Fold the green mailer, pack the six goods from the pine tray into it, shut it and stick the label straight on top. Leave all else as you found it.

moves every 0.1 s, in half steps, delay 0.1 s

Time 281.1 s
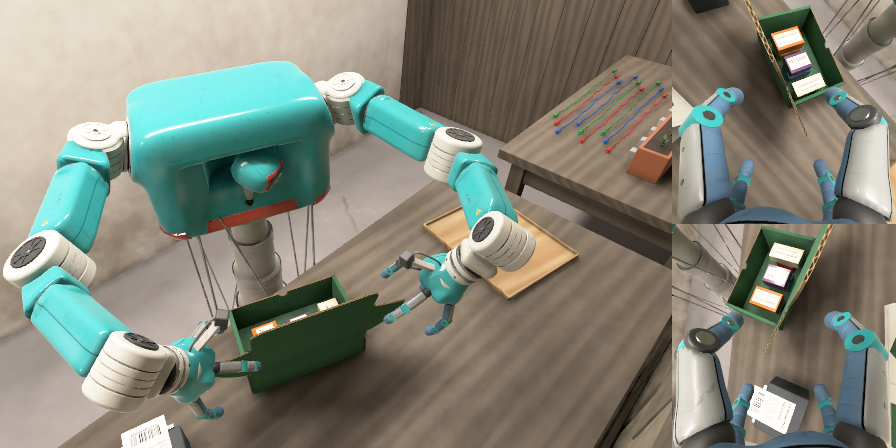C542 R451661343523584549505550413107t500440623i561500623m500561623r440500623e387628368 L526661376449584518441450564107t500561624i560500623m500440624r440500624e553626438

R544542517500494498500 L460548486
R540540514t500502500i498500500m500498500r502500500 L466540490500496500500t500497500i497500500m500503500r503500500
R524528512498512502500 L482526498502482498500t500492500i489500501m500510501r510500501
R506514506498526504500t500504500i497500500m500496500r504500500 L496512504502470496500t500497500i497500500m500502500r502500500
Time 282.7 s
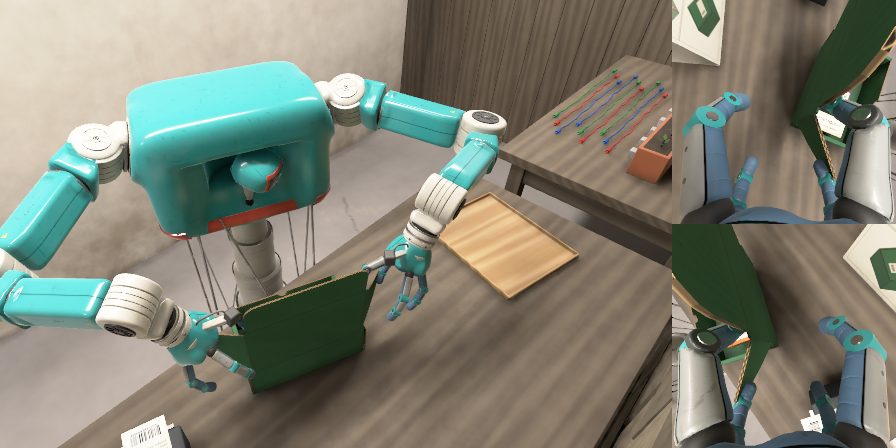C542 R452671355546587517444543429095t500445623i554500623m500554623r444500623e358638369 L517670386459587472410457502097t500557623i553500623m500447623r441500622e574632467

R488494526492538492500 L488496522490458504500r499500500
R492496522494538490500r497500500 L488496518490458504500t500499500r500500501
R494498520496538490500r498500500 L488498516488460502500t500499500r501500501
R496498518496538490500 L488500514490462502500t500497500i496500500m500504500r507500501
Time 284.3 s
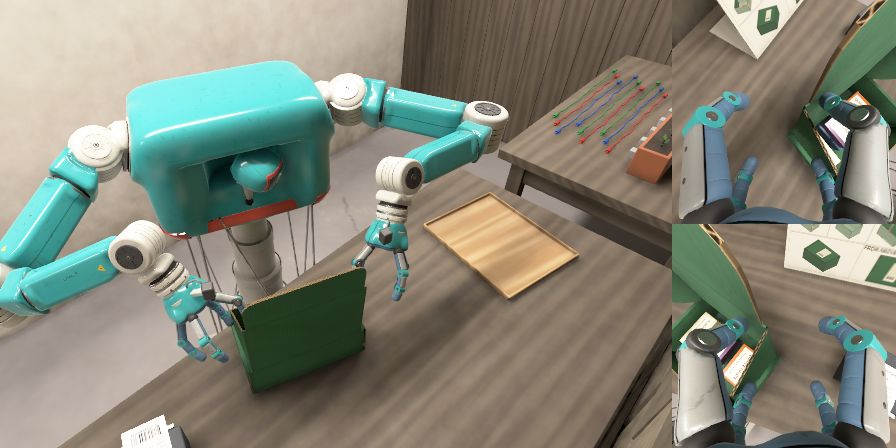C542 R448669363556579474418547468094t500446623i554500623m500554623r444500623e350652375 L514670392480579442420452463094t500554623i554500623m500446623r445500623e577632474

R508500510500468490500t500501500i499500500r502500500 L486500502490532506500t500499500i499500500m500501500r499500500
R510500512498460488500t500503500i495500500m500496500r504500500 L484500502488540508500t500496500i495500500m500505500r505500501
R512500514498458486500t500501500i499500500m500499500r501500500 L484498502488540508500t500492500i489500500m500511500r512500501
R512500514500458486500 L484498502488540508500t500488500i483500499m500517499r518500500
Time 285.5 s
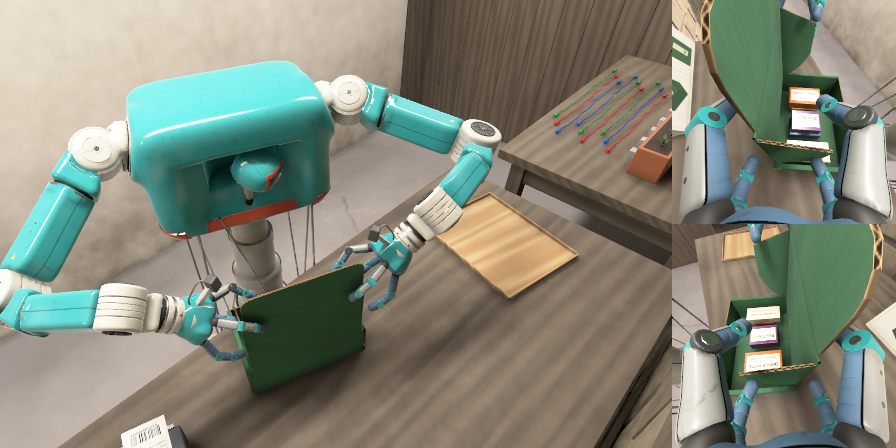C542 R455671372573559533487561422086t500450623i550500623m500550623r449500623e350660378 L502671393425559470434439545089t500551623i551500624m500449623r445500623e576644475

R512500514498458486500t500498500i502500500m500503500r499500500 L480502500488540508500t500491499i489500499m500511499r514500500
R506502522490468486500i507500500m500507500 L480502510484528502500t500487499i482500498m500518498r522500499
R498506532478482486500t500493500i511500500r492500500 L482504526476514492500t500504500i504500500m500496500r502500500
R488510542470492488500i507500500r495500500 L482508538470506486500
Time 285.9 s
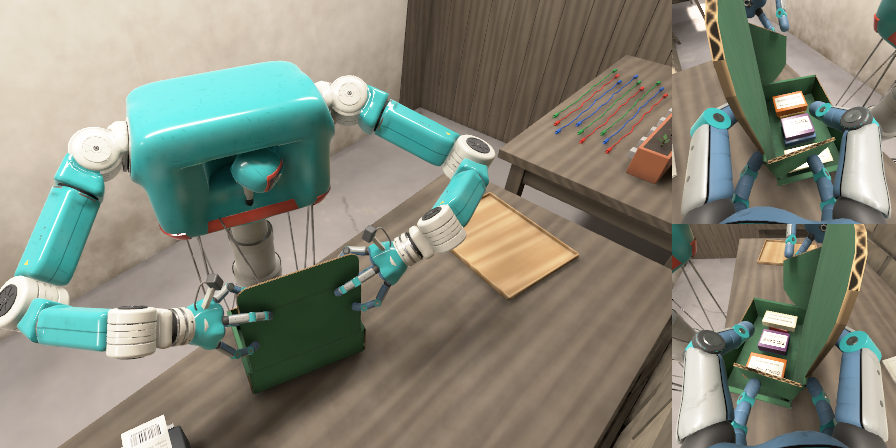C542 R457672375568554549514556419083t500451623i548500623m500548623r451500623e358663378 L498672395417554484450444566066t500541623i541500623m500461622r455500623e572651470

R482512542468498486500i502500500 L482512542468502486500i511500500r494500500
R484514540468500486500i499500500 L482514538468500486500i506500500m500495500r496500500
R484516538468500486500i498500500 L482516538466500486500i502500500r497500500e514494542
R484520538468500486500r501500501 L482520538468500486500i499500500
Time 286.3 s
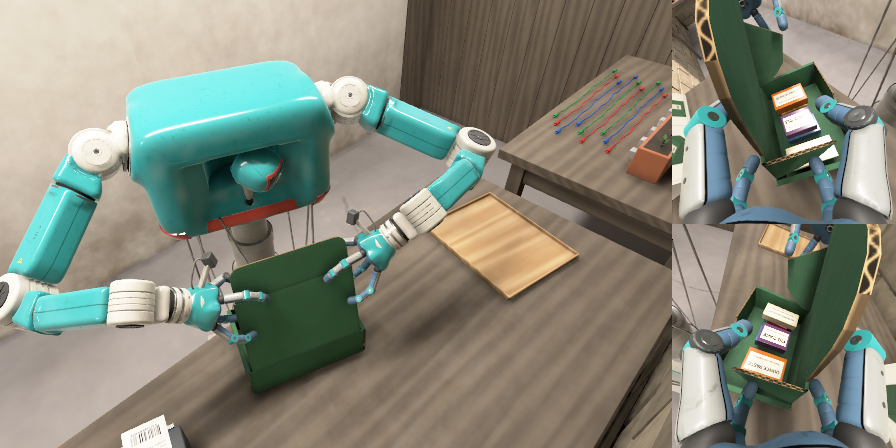C542 R454674383572557539520536409086t500450623i552500623m500550623r447500623e350667382 L495674402422557473447464576086t500550623i551500623m500450623r449500623e575651478

R484522538466500486500 L484522536468500484500
R486524536468500486500i498500500r502500501 L484526534468500486500r501500500
R488526534468500486500r503500500 L486528534468502486500
R488528532468500484500 L486530532468502486500r502500500
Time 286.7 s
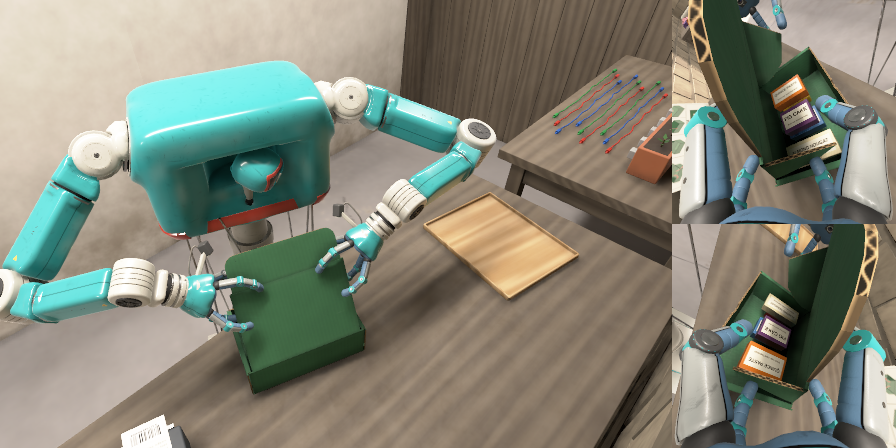C542 R451680391579557523523507403086t500450623i551500623m500550623r447500623e341671389 L491680410430556457444493583087t500550623i550500623m500450623r447500623e577651487

R488530530468498484500i498500500r504500500 L486530530468500486500r502500500
R492520520478498490500 L490520522478500490500
Rr505500500 Lr503500500
hold
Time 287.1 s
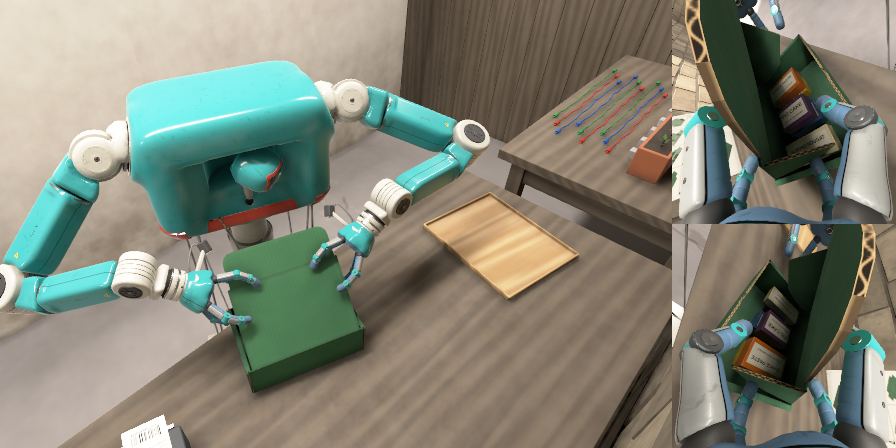C542 R449685395584553513523486404086t500450623i551500623m500550623r447500623e334676397 L489685415434553446444514582087t500550623i551500623m500450623r448500623e576656495

Rr505500500
Rr505500500 Lr504500501
L500498502
Rr506500500 L526492512
Ri498500501 L558484527i498500500
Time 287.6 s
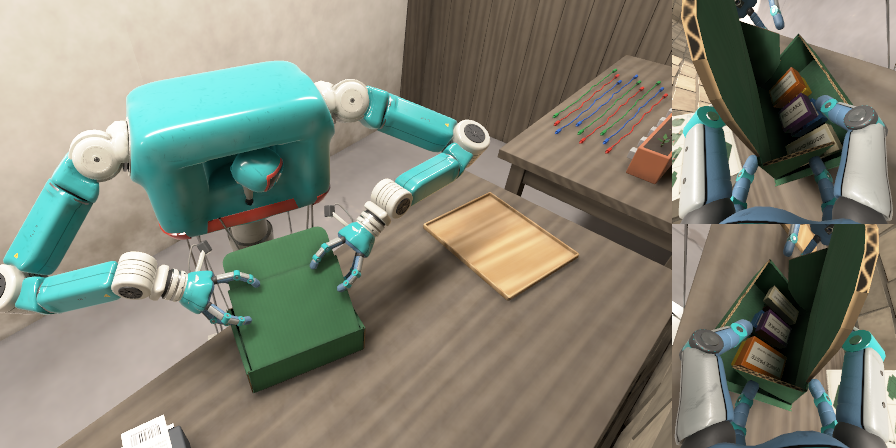C542 R449685395584553513523487404087t500450623i551500623m500550623r449500623e334676397 L490685415434553447444513582087t500550623i551500623m500450623r449500623e576656495

Rr505500501 L576480535
Ri497500501 L578480535500498500500t500502500i502500500m500497500r497500500
Ri497500500 L556470517516496496500
L526460496538494490500t500502500i503500500r496500500
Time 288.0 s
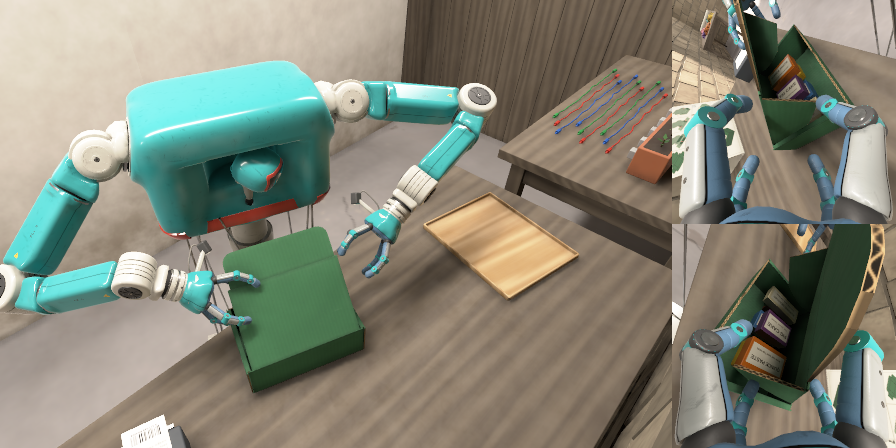C542 R449685395584553513523487404087t500450623i551500624m500550623r449500623e334676397 L506682422435555447444512582089t500551623i551500623m500449623r450500624e580638508

Ri497500500r505500500 L512456484550492489500t500504500i504500500m500496500r495500500
Ri497500500 L508456484552492487500t500502500i502500500m500498500r497500500
L508454486552492487500t500505500i505500500m500495500r495500500
L508454484554492487500t500502500i502500500m500498500r498500500
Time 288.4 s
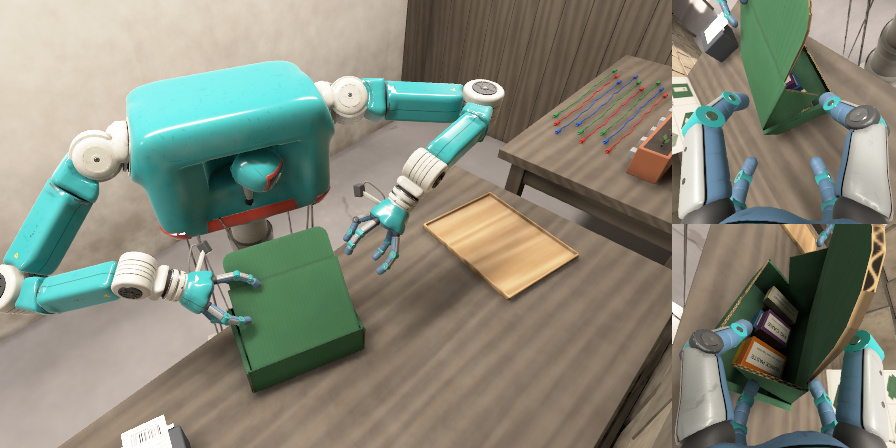C542 R449685395584553513523487404087t500450623i551500623m500550623r450500623e334676397 L509673419444576468440488579095t500554623i554500623m500446623r446500624e581631498

Ri496500500 L506456484554492487500t500505500i506500500m500494500r494500500e485472404
L504458484554492487500t500501500i502500500m500498500r498500500
L498462482554492485500t500505500i506500500m500494500r494500500
L486470480556492485500t500502500i502500500m500498500r498500500
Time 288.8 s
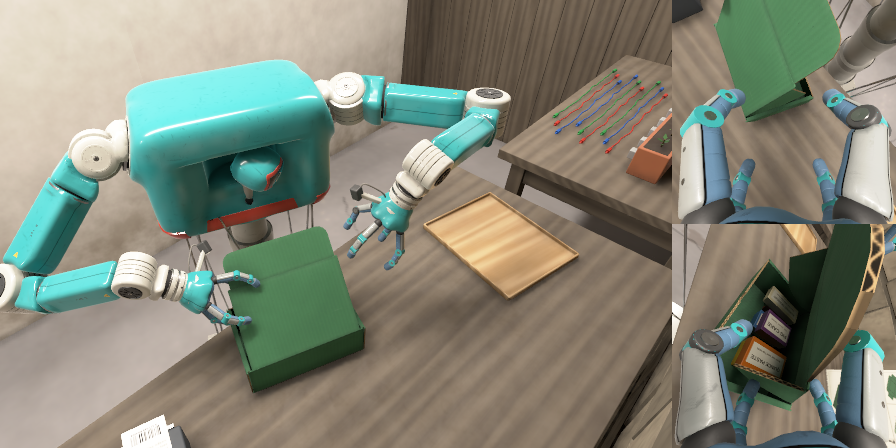C542 R449685395584553513523487404087t500450623i551500623m500550623r450500623e334675397 L511665416454589500432465565104t500558623i558500623m500441624r441500624e579625478

R500498502r503500500 L460482476558492485500t500504500i504500500m500496500r496500500
L434496471558492485500
L416508469556492485500
L408514469556492485500r499500499
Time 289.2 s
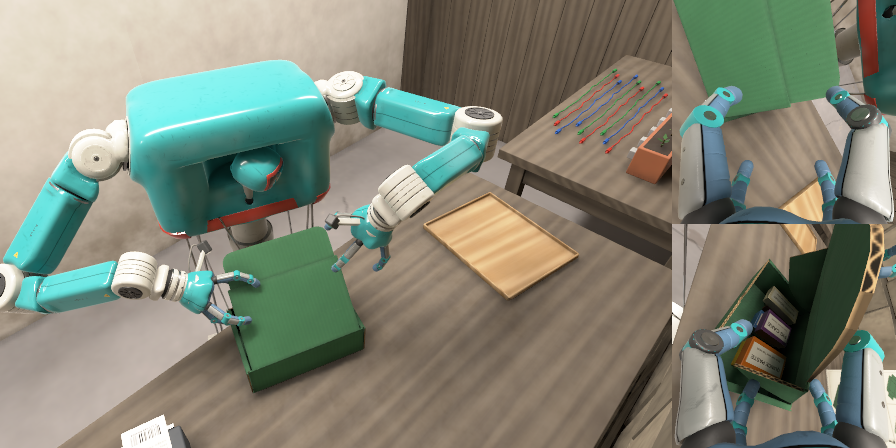C542 R449685395584553513523487404087t500450623i551500623m500550623r450500623e334675397 L503662412463587532425452545111t500562623i562500624m500438624r438500624e567623453

L408518475554492487500r500500499
L414524483548492487500e401518425
Ri496500500 L438532503530494490500
R498496502 L464538524512498496500
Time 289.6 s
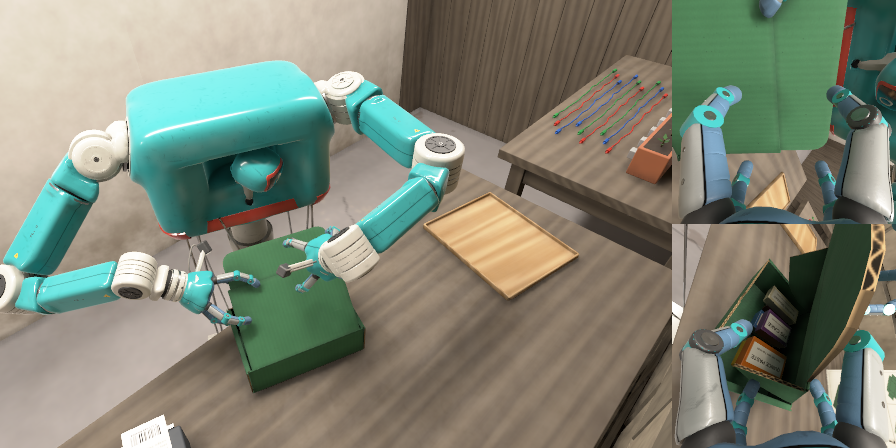C542 R449685395584553513523487404087t500450623i551500623m500550623r450500623e334676397 L484666407470572563417448520112t500563623i563500624m500437624r438500623e545626432

R474492494i495500500r502500500 L486526526
R440486479
R420484471
R420484471t500498500i500500499m500503500r497500500 L498498502
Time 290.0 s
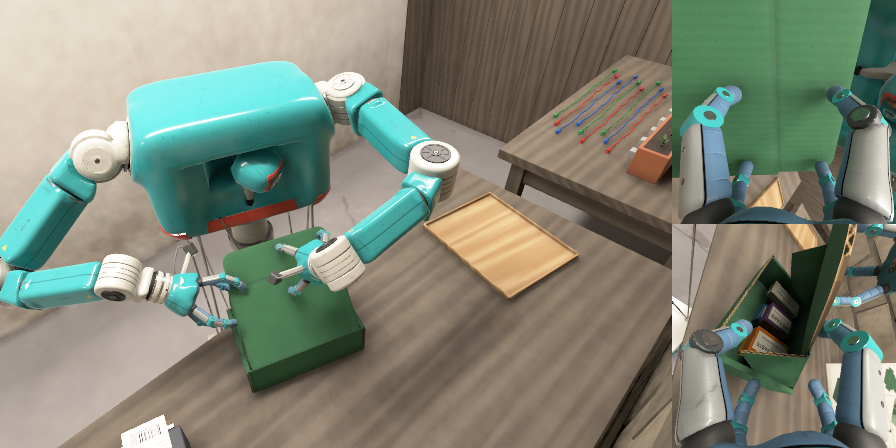C542 R440684392584553512523487404087t500450623i548500623m500550623r452500623e328671399 L479672411471569567416449516112t500563623i563500624m500437624r437500623e543630431

R442488485518500496500t500497500i502500500r495500500
R466492502540504490500t500498500i504500500m500502500r496500500
R480494510550506487500t500496500i508500500m500504500r495500500 L500498502m500500499
R482494512552504487500t500499500i504500500m500501500r498500500
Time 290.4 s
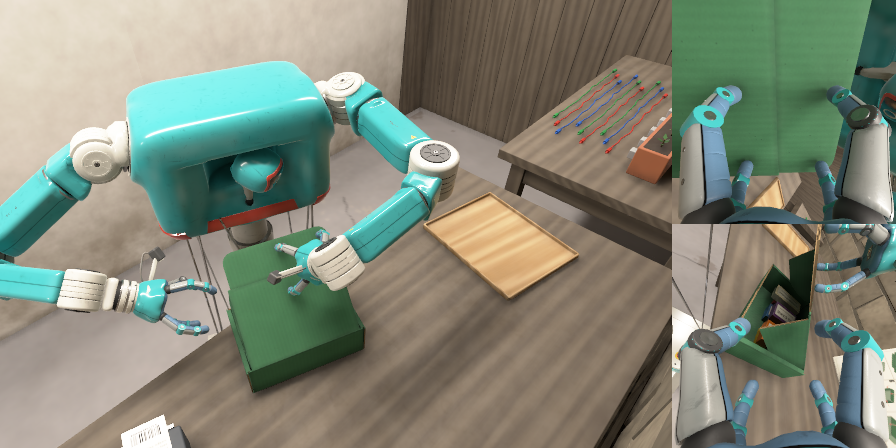C542 R429682389586548519521500402091t500448623i549500623m500552623r448500623e316664405 L479672411471569566416449516112t500563623i563500624m500437624r437500623e543630431

R482496514552504489500t500495500i508500500m500506500r494500500
R482496514552504489500t500499500i502500500m500501500r499500500
R482496514552506487500t500493500i507500500m500507500r493500500
R482496516552506487500t500499500i501500500m500501500r499500500
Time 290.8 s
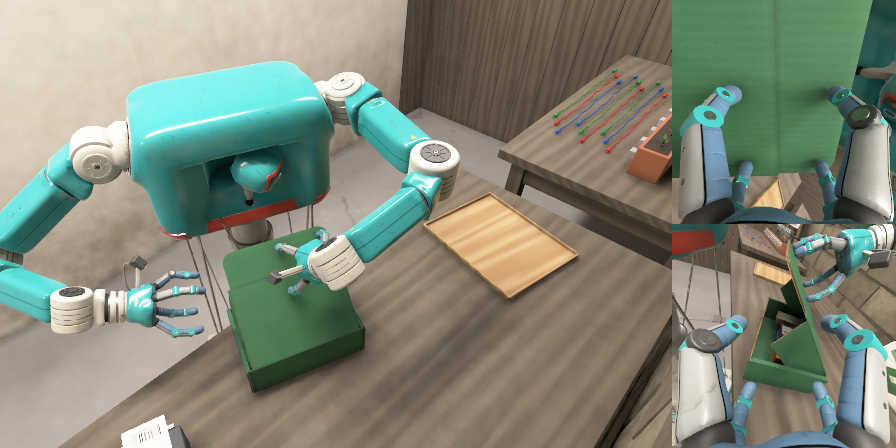C542 R425681392591526532519540411098t500444623i556500623m500556623r444500623e315669412 L479672411471569566416449516112t500563623i563500624m500437623r437500623e543630431

R482496516552504489500t500493500i507500500m500507500r493500500
R482496514552504489500t500499500i501500500m500501500r499500500
R482496514552504487500t500493500i508500500m500508500r492500500 Lm500500501
R482496514552506487500t500498500i501500500m500502500r498500500
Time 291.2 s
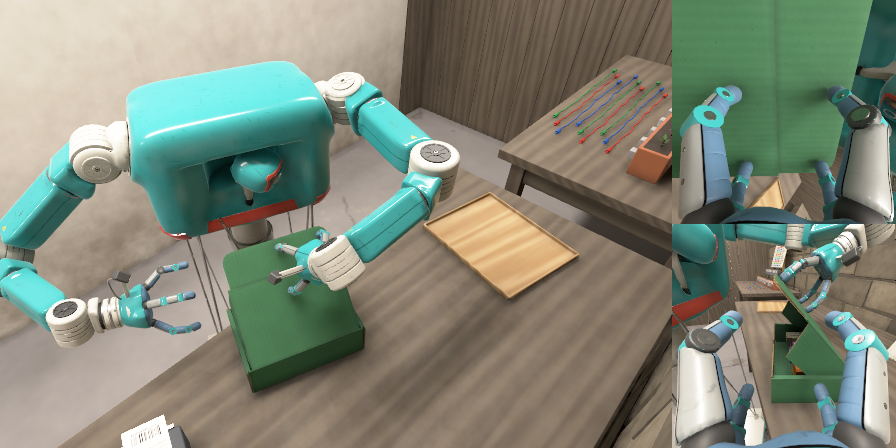C542 R422680395594507534521567429109t500439623i561500623m500561624r439500624e314675421 L479672411471569566416449516112t500563623i563500624m500437623r437500623e543630431

R482496516552506489500t500492500i508500500m500508500r492500500
R484496516552504489500t500498500i501500500m500501500r499500500e503524550
R490500514552504487500t500493500i508500500m500507500r493500500e517538560
R498504514550504487500t500498500i502500500m500501500r499500500e529548566
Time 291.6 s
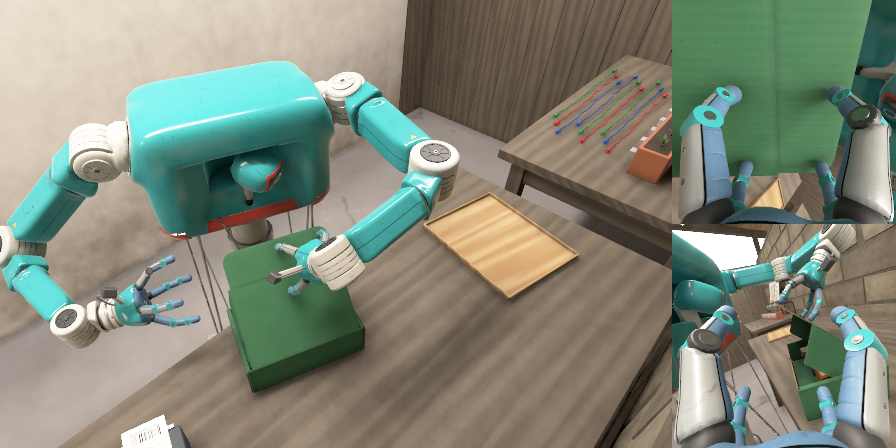C542 R417679398594482528527589464121t500432623i567500623m500567624r433500624e314680431 L479672411471569566416449517112t500563623i563500624m500437623r437500623e543630431

R526512510538504490500t500496500i505500500m500505500r495500500e538546542
R556524505520502496500t500498500e546542507
R566520503508500498500
R560508509502500500500m500501500
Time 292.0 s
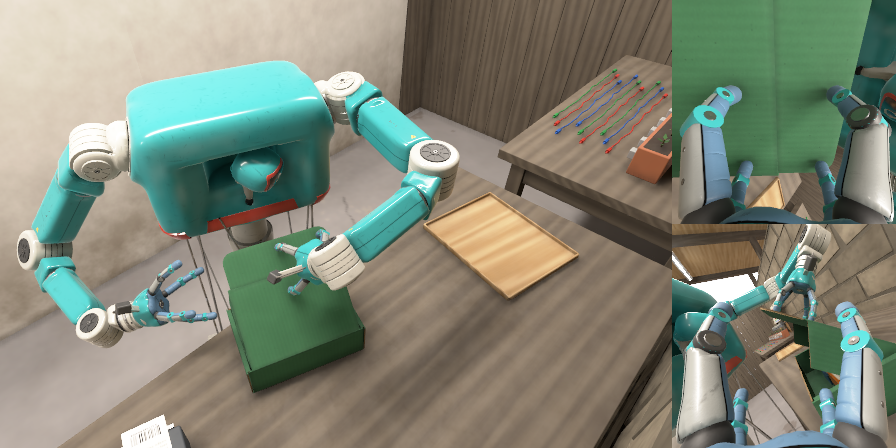C542 R425683399594471520532593485126t500428623i573500623m500573624r427500624e322690440 L479672411471569566416449517112t500563623i563500624m500437623r437500623e543630431

R552500513
R548500513
R532508508
R512518504 Lm500500499
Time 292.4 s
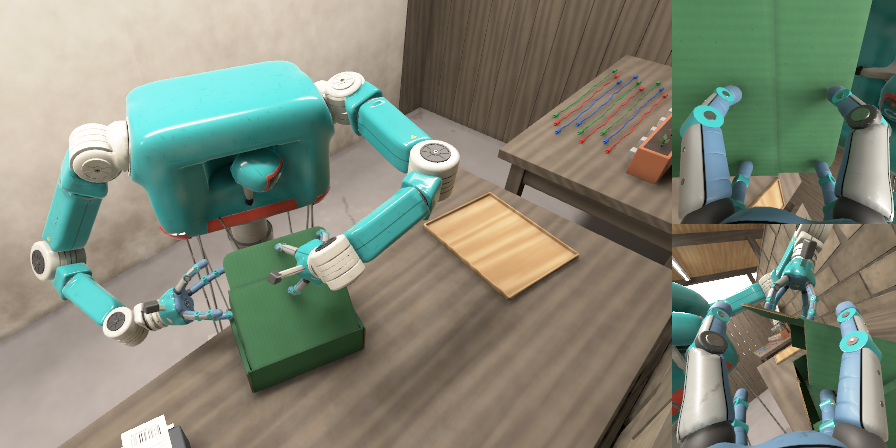C542 R436684401593471520533593486126t500427623i573500623m500573623r427500624e330695437 L479672411471569566416449517112t500563623i563500624m500437623r437500623e543630431

R500514502 Lm500500499
Rm500500499r500500499
Rm500503498
Rm500505497
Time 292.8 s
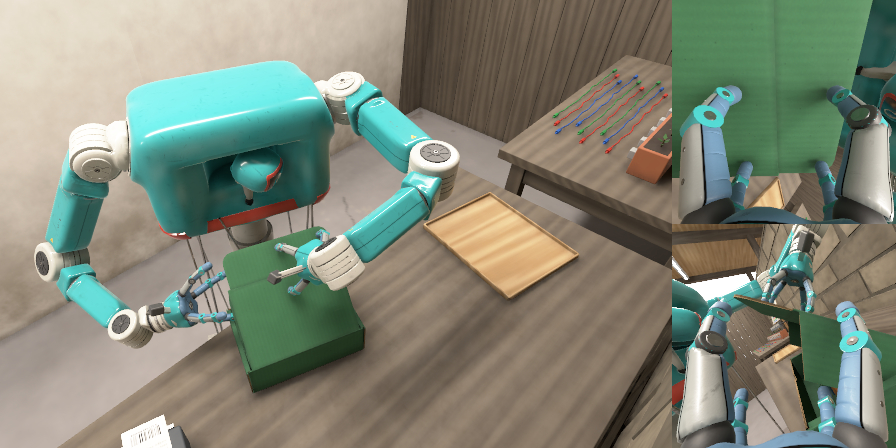C542 R437686402594471520532593485126t500427623i573500623m500568625r428500624e331696437 L479672411471569566416449516113t500563623i563500624m500437623r437500623e543630431

Rm500507497
Rm500508497 L496498506488498494500m500501501
Rm500509496 L492498514472498488500
Rm500509496 L492502518464500484500
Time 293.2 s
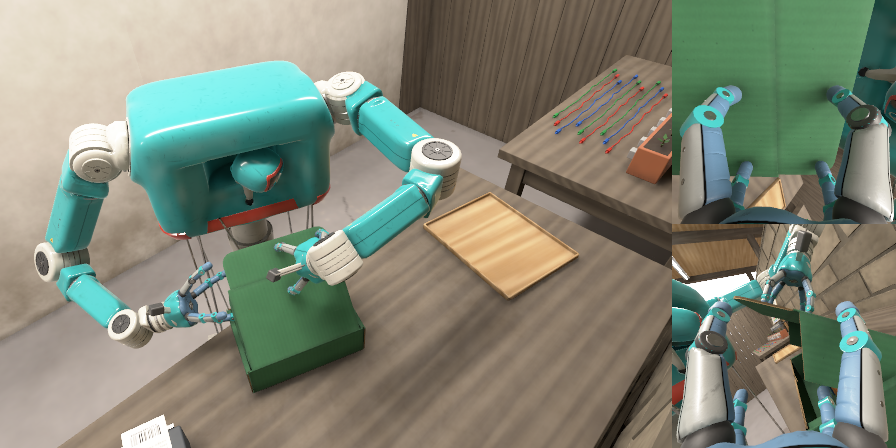C542 R437686402594471520532593485126t500427623i573500623m500568625r427500623e331696437 L479672411472572564415451518113t500563623i563500624m500437623r437500623e543629431

Rm500510496 L490506520464500484500
Rm500511495 L492510518464500484500
L492512518464498484500
Rm500511495 L494514516464498484500
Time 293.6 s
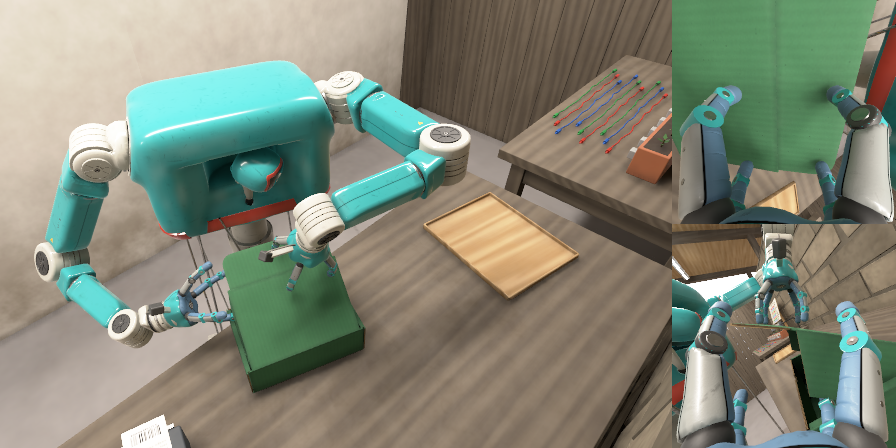C542 R437686402593471520533593485126t500427623i573500623m500570624r427500623e331696437 L477674414482589542410468529112t500563623i563500624m500438623r437500623e548623434

L494518512464500484500r501500501
Rm500511495 L496520510462500482500
R498504500m500510495 L498522508462500482500
Rm500510494 L502526502464500484500r504500502
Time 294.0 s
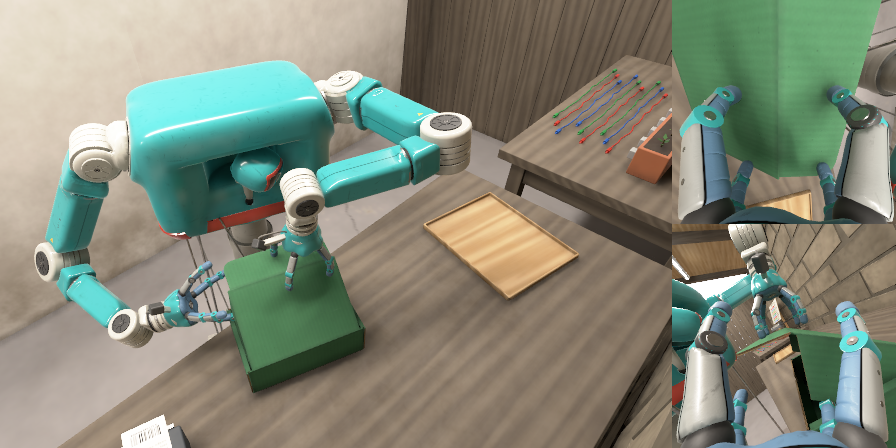C542 R437686402593470520533593485126t500427623i573500623m500572624r427500623e332696437 L476678416495599512407491535112t500563623i563500624m500438623r435500623e548617435

L506530494466500484500
Rm500512494 L510532486472500486500t500499500r504500501
L512534478478502490500r504500501
Rm500513494 L512534476486502494500r504500501
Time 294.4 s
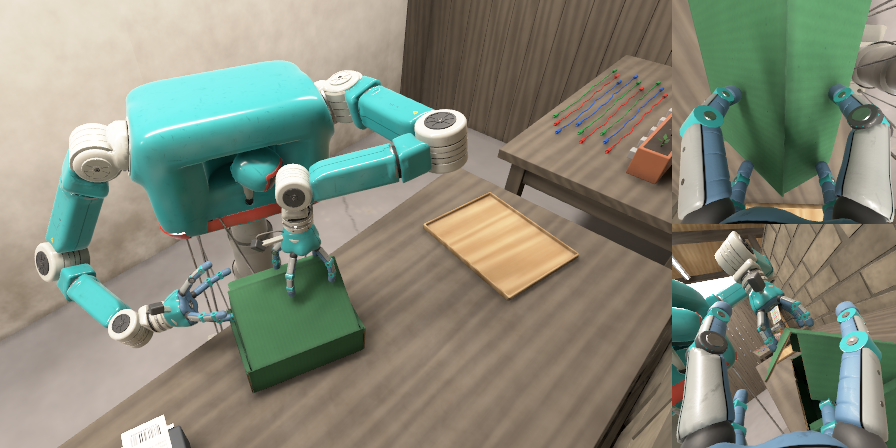C542 R437686402593470520533593485126t500427623i573500623m500571624r427500623e332696437 L477684414505599489407508535113t500564623i563500624m500438623r436500623e546615433

L512532480492500494500t500497501r504500501
Rm500512494 L508524488
Rm500512493
Rm500513493 Lt500497500r504500500
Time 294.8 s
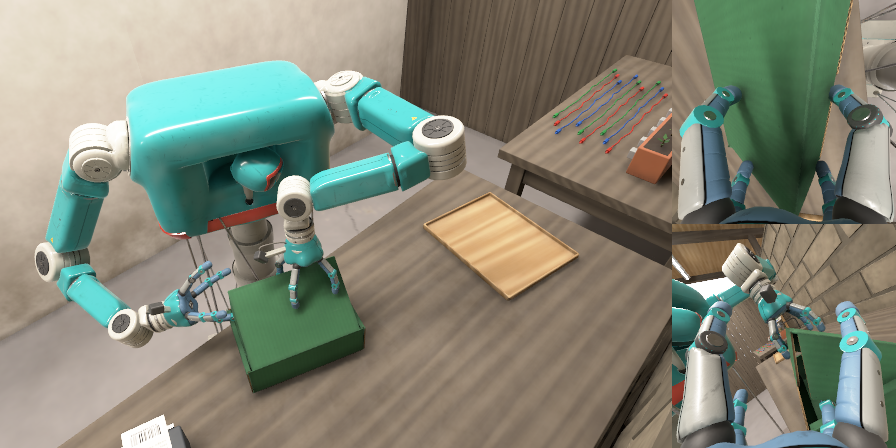C542 R437686402593470520533593485126t500427623i573500623m500572624r427500623e332696437 L479689411507599485407512535113t500564623i563500624m500438623r437500624e545618433

Lm500499500
Lt500497500r503500500
R496496498m500514493
R492486494
R474486490 Lt500497501
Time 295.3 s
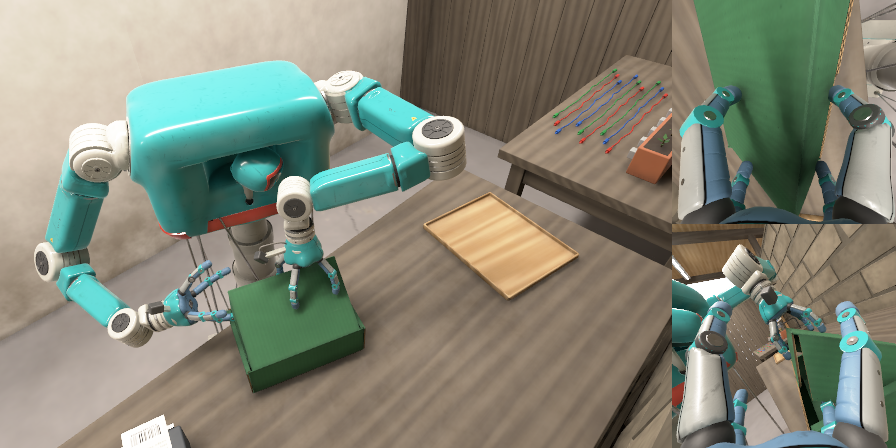C542 R437685402593470520533593485126t500427623i573500623m500573623r427500623e331696437 L479689411507599484407512535113t500563623i563500624m500437623r438500623e545618433

R454492485m500507496
R446496485m500502499 Lt500497501
R444498485m500500499 L502502498498500498500
R444486491500498500500m500495503 L500510502490500494500r502500501
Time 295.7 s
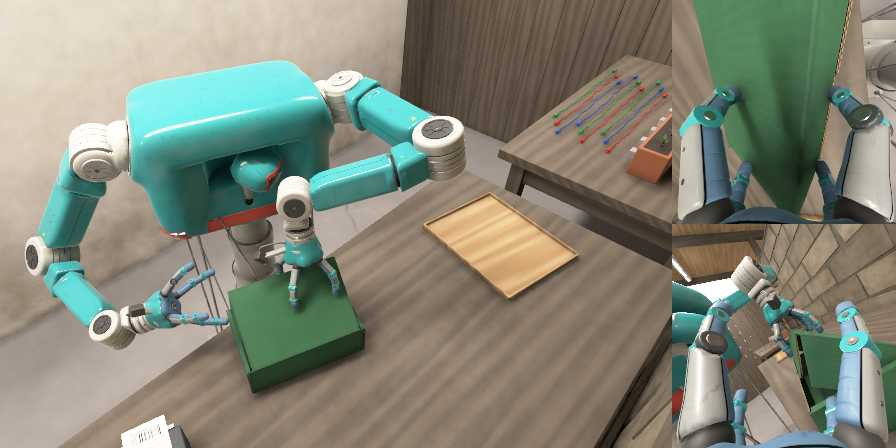C542 R428684399594471520532594485126t500427623i573500623m500583618r427500623e327693438 L479689411507598484407512535113t500563623i563500624m500437623r438500623e545618433

R442472497m500491504e472482522 L498520508482498490500
R438464499m500492504e474482530 L496526512478498488500m500501500
R440466499m500494503e476482530 L496528514480500490500
R460476500e486490520 L496526510494500496500r501500500
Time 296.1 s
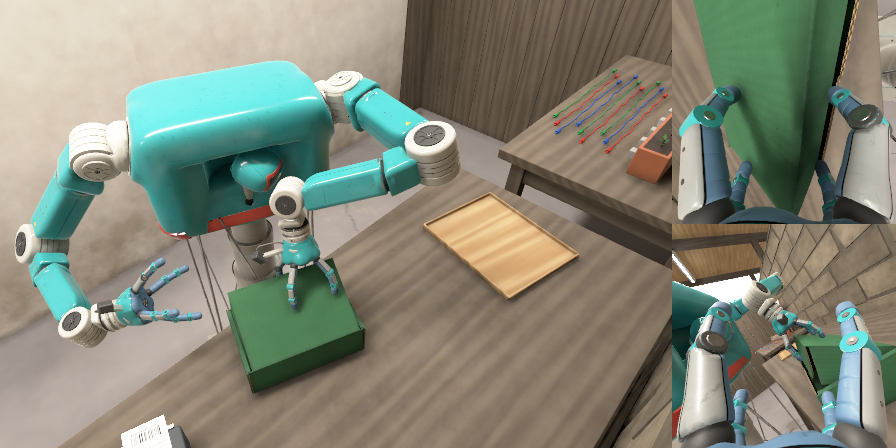C542 R416679398593471520532594486126t500427623i573500623m500576622r427500623e320688442 L478693412512596473408521533113t500562623i563500623m500436623r438500624e542620430

Re498500508 L498524508510500504500
R500496500 L500516504514500506500
Li498500500m500503500r500500499
L500502500t500500501r499500500
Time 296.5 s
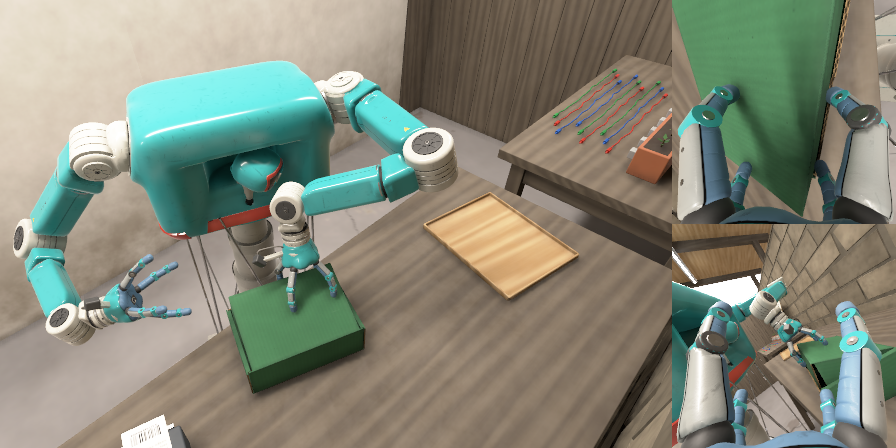C542 R411676398593471520532594486126t500427623i573500623m500573623r427500623e318687445 L477697414511596475408519533112t500561623i564500623m500436623r439500623e541623430

Lt500500501
Lt500501500i497500500m500504501
Lr499500500
Li497500501
R500498498 Lt500500499i497500501
Lm500505502
hold
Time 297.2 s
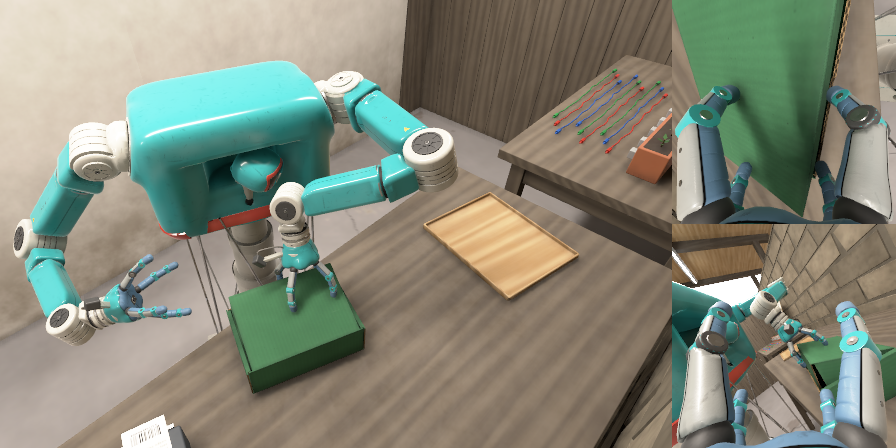C542 R411676397593471520533593486126t500427623i573500623m500573623r427500623e318687445 L477697414511596475408519533113t500562624i564500622m500436622r437500623e541623430

Li496500501
Lm500506502
L500498502508500504500i496500502
L498490506522498510500
L496486508532498516500
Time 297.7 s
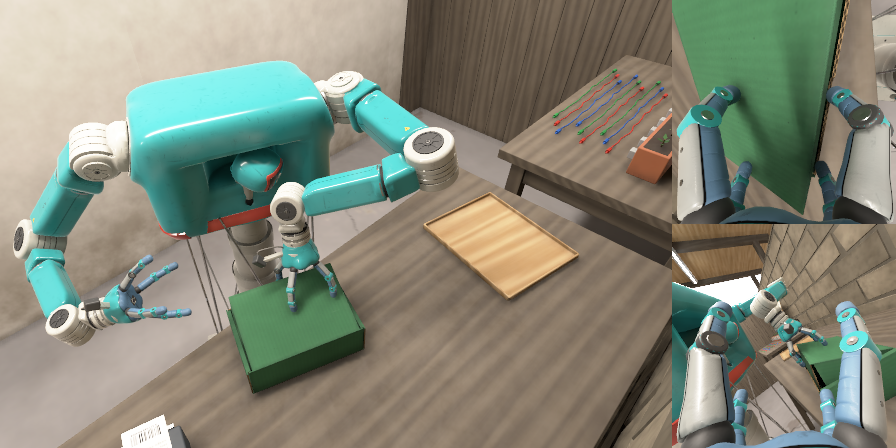C542 R411676397593470520533593486126t500427623i573500623m500573623r427500623e319687445 L477697414511597476408518534113t500562623i563500623m500436623r437500623e542623430

L496488510534500516500t500501500m500506501
L494496510528500514500m500507501e514504508
L494512512
L494526512i497500500
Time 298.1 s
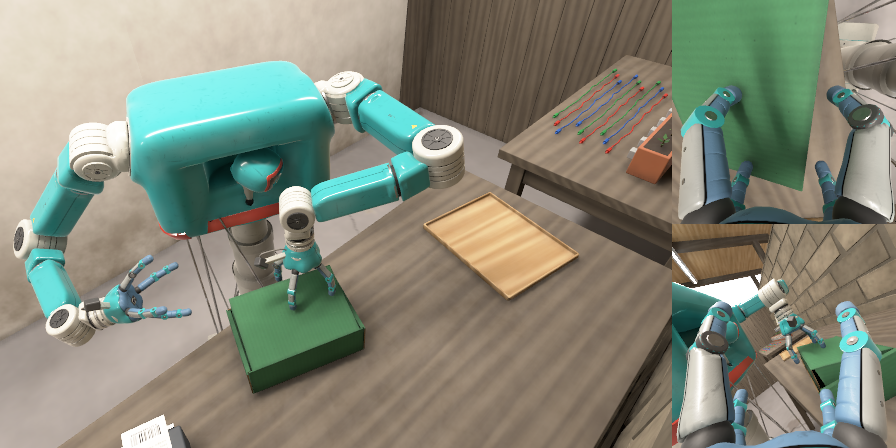C542 R411677397593471520533593486126t500427623i573500623m500573623r427500623e319687445 L476695416501600498406501535113t500563623i562500624m500437623r437500623e545623432

L496534512
L498532508
L498528504i499500500m500504501
L498520502
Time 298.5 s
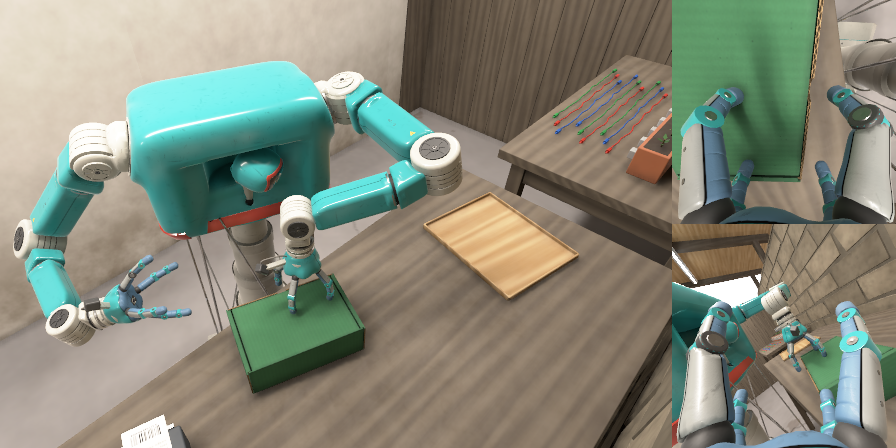C542 R411676397593471520533593486126t500427623i573500623m500573623r427500623e319687445 L476702418500600499406501535111t500563623i560500624m500439623r437500623e545627432

L500516502i501500500m500503501
R500500498
Lm500503501
Li502500500
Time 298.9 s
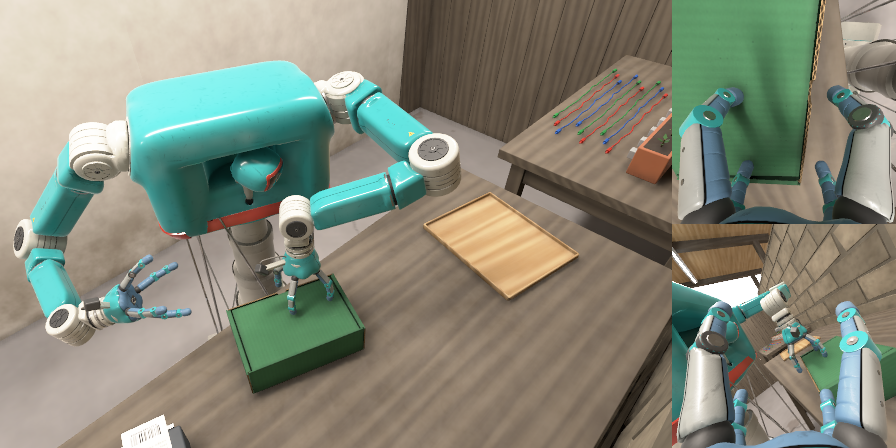C542 R411677398593471520533593486126t500427623i573500623m500573623r427500623e319687445 L475702418501600497406502535111t500563623i560500623m500439623r437500623e544627432

Lm500502501
Li503500500
Ri501500499r499500500
Ri506500497r494500498 Li504500500
Ri514500492r488500494 Lm500501501
Ri516500491r485500491 Li505500500
Rr482500488
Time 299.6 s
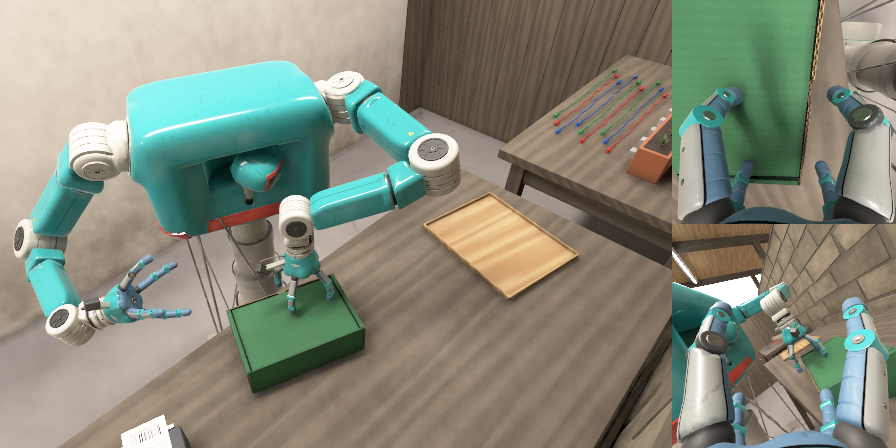C542 R411677397593470520533593486126t500427623i578500621m500573623r422500621e319687445 L475702418501600496406503535111t500563623i561500623m500438623r437500623e544627432

Ri511500493r487500491
Ri509500493r492500494 Lm500501501
Li504500499
hold
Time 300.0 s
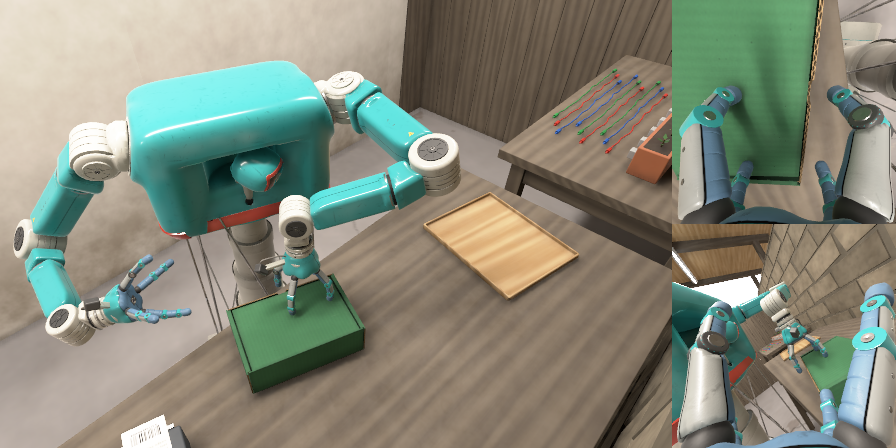C542 R411677398593470520533593486126t500427623i594500610m500573623r405500609e319687445 L475702418501600497406502535112t500563623i562500623m500438623r437500623e544627432

Rt500507500m500493500 L502500500m500501502
Rt500512500m500488500 L504468500m500501502
Rt500511500m500489500 L516436504t500493500i493500500m500508500r506500500
Rt500509499m500490499 L542418508t500487500i487500501m500509499r512500500
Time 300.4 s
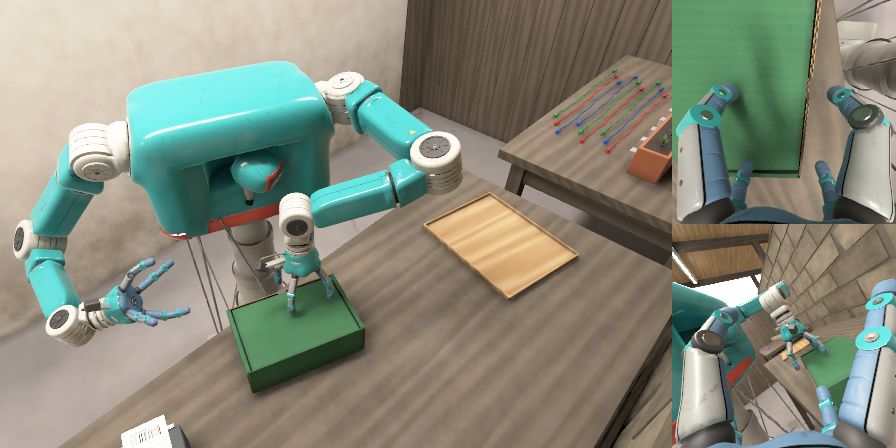C542 R411677397593471520533594486114t500436624i596500609m500564624r404500609e319687445 L476698418501600499406501535111t500563623i565500623m500438624r437500623e545626432

Rt500506500m500489500 L566418513502500502500i487500501m500508499r512500500
Rt500505500m500489500 L580422515t500493500i487500500m500510499r512500500
Rt500505500m500488500 L570438513t500496500i488500500m500511500r512500500
Rt500506500m500488500 L536466508t500497500i489500500m500512500r512500500
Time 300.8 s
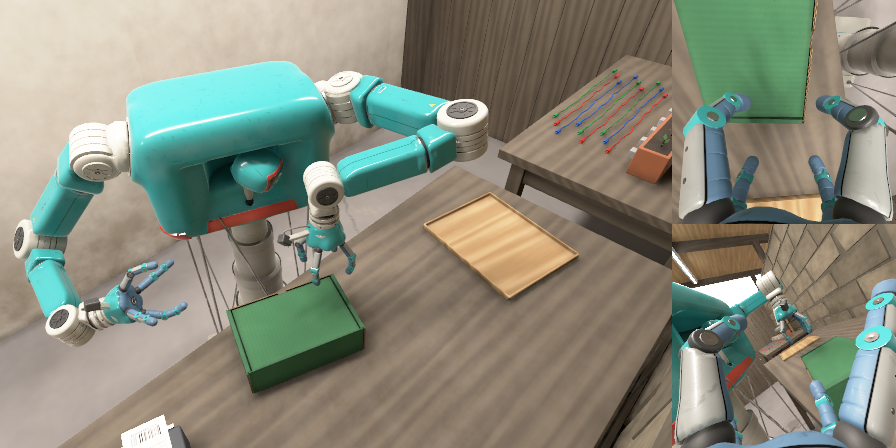C542 R411677397593471520533593486096t500444623i596500609m500553623r404500609e319687445 L489683420500600499406500535089t500551623i552500623m500448623r449500623e557615443

Rt500507500m500488500 Lt500495500i488500500m500512500r512500500
Rt500508500m500488500 Lt500493500i488500500m500512500r512500500
Rt500508500m500488500 Lt500492500i488500500m500512500r512500500
Rt500508500m500488500 Lt500488500i488500500m500511500r507500500
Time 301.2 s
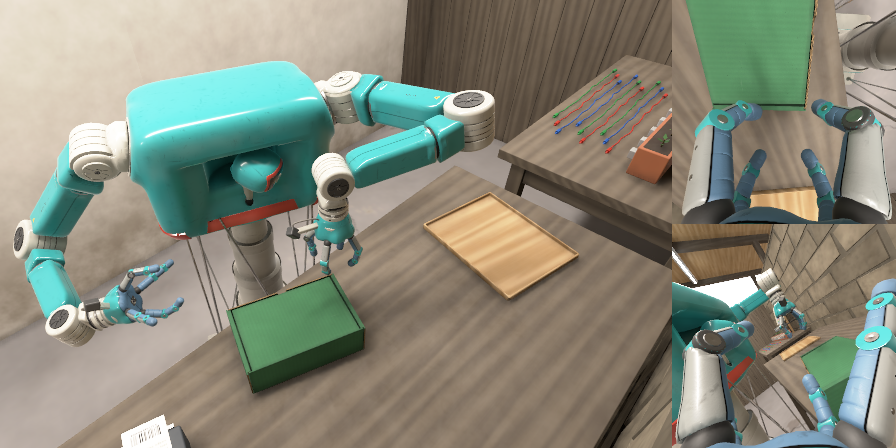C542 R411677397593470520533593486074t500452623i596500609m500540623r404500609e319687445 L493679421500600500406500535070t500545623i538500623m500462623r463500623e561612447

Rt500509500m500487500 L500498500t500488500i495500500m500506500r506500500
Rt500512500m500489500 Lt500488500i495500500m500505500r504500500
Rt500512500m500494500 Lt500497499i493500498m500507498r507500498
Rt500513500m500496500 Lt500487496i477500491m500522491r523500491
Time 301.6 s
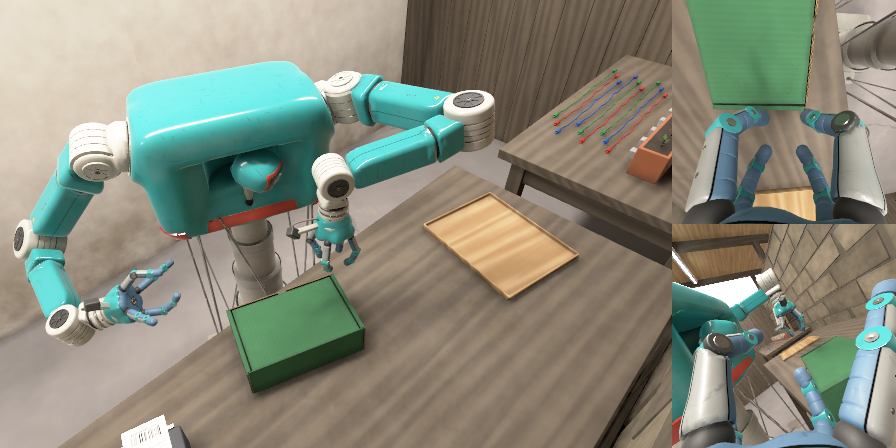C542 R411677397593471520533593486046t500465624i596500609m500524624r404500609e319687445 L493679421500600500406500535044t500530623i528500623m500472623r472500623e561612447

Rt500508499m500498499 Lt500498500i497500499m500503499r503500499
Rt500508497i498500502m500485494r501500500 Lt500488497i487500495m500513495r513500495
Rt500503500i500500499m500499500r499500499 Lt500502502i511500504m500489504r489500504
Rt500505498i499500501m500493497r500500499 B493500497
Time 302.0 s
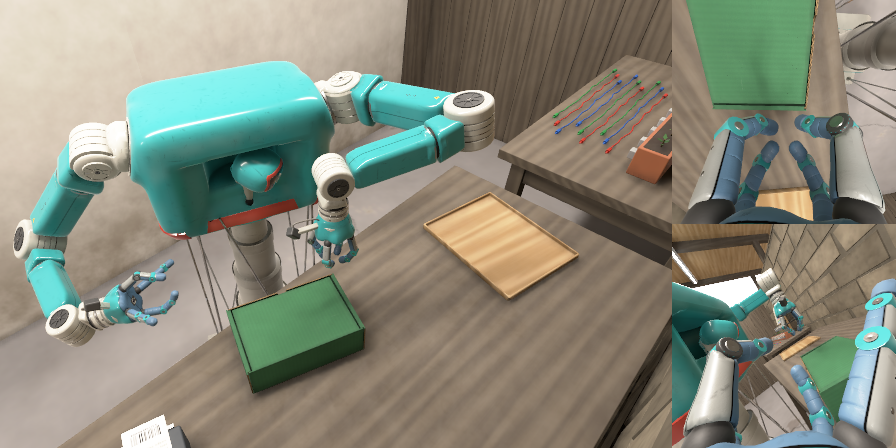C542 R411677397593471520533593486026t500477622i596500609m500517621r405500610e319687445 L493679421500600500406500535023t500522621i515500619m500485619r485500619e561612447

Rt500514494i498500502m500484491r503500503 B480500492
Rt500500501i501500499m500503501r499500500 B466500486
Rt500503500i501500499m500497499r501500501 B455500481
Rt500493504i502500498m500513506r499500499 Lt500501500 B449500477
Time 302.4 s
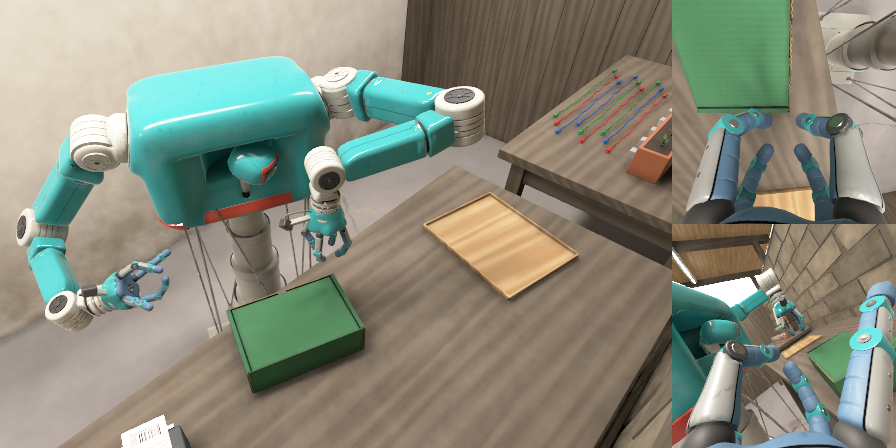C542 R405677408594471518532593485014t500483621i594500610m500511619r405500609e315687455 L488679430500600500407500538038t500526623i526500623m500474623r474500623e557612453

Ri503500497r498500498 B447500475
Ri503500497 B452499475
B462498479
Ri503500497 B476498482
